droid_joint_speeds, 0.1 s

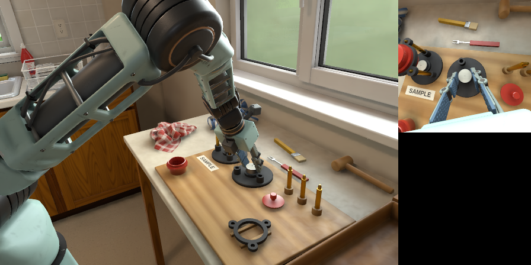R joints 45 52 56 108 -88 30 -122, 639 -13 63, 50 6 -87, 11 -99 0, 37. Torso joints 324. Camera 37 -474 529, 60 68 -42, 73 -68 -8

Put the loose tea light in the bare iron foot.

[-0.02, 0.01, -0.04, 0.01, -0.06, -0.02, 0.06, 0.74, 0.000]
